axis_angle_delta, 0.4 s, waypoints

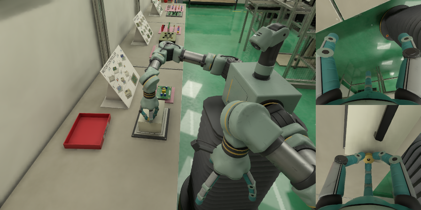R 479 -120 108, 0 0 -100, -92 39 0, 20, tips 0 -17 146, 15 10 145, -16 9 145. L 299 397 311, 0 0 -100, 0 -100 0, 142, tips 0 82 147, 71 -41 147, -71 -41 147. Base. Camera 504 694 823, -7 -79 -61, -100 7 1

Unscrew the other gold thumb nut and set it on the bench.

right position: 0.0 0.0 0.1; rotation: 0.00 0.00 1.00 58.6; gripper: 0.5; thumb: 0.0 2.2 -1.3; index: -2.4 -1.7 -1.7; middle: 2.6 -1.4 -1.8
left position: 0.0 0.0 0.0; rotation: 0.26 0.97 0.00 0.1
base: 0.0 0.0 0.0
